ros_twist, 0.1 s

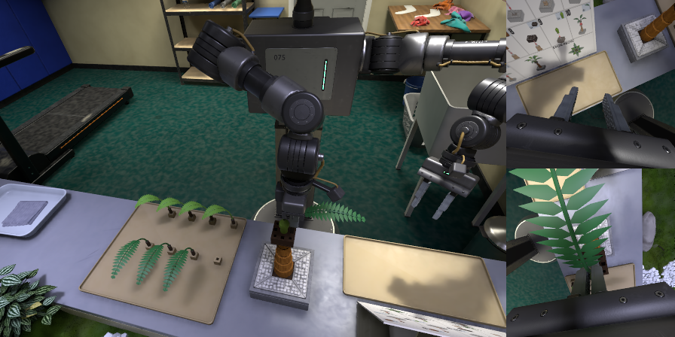R 570 17 296, 0 0 -100, 100 -7 0, 4. L 473 345 273, 32 -27 -91, -64 -77 0, 43. Base. Camera 993 24 845, -73 -17 -66, -17 98 -7

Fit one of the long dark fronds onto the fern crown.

right_twist: {linear: {x: 0.000, y: 0.001, z: -0.031}, angular: {x: -0.02, y: 0.04, z: 0.00}}
right_gripper: {position: 0.000}
left_twist: {linear: {x: 0.000, y: 0.000, z: 0.000}, angular: {x: 0.00, y: 0.00, z: 0.00}}
left_gripper: {position: 0.043}
cmd_vel: {linear: {x: 0.000, y: 0.000}, angular: {z: 0.00}}
